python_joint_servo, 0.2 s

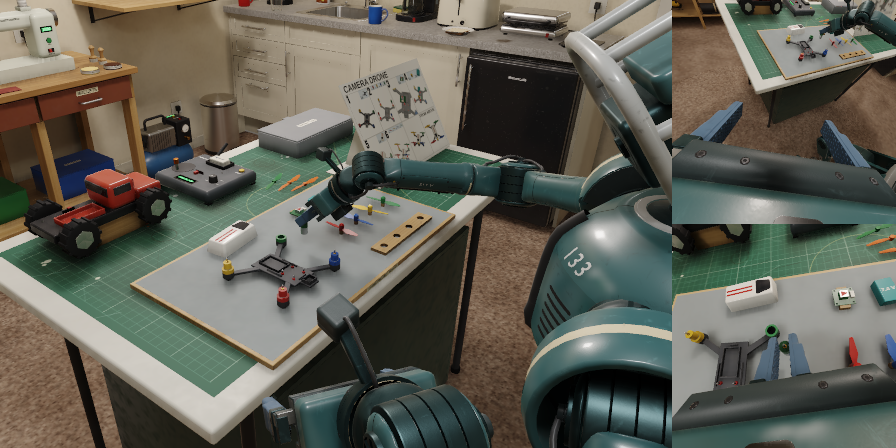R joints 63 46 -60 84 -137 60 40, 670 -303 88, 71 -3 -70, -4 -100 0, 15. L joints -8 57 58 143 -72 90 -2, 303 282 268, 59 -56 -58, -69 -72 -1, 110. Torso joints 325. Base. Camera 126 634 674, 39 -78 -48, -89 -45 1
right.servo_j([1.097, 0.798, -1.052, 1.459, -2.393, 1.045, 0.702])
right.gripper.move(0.015)
left.servo_j([-0.144, 0.991, 1.005, 2.496, -1.249, 1.564, -0.034])
left.gripper.move(0.110)
torso.move(0.325)
base.move(0.000, 0.000, 0.000)

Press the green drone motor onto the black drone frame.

right.servo_j([1.127, 0.763, -1.083, 1.396, -2.321, 0.981, 0.589])
right.gripper.move(0.000)
left.servo_j([-0.145, 0.990, 1.005, 2.496, -1.249, 1.564, -0.034])
